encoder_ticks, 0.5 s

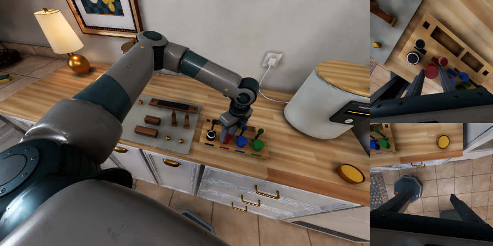R joints 158 78 -131 129 -64 102 -130, 370 -426 1225, 0 0 -100, 0 -100 0, 128. L joints 93 22 -104 110 -92 77 -33, 528 45 981, 0 0 -100, 86 -50 0, 44. Torso joints 786. Base. Head 30 50. Camera 120 36 1507, 56 32 -77, 50 -87 0
3842,2933,561,3519,1321,3213,564,128,3107,2303,869,3301,1002,2926,1678,44,786,0,0,2048,2389,2615

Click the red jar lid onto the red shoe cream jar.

3844,2934,562,3520,1322,3215,565,128,3124,2306,883,3307,1024,2941,1677,35,786,0,0,2048,2389,2615
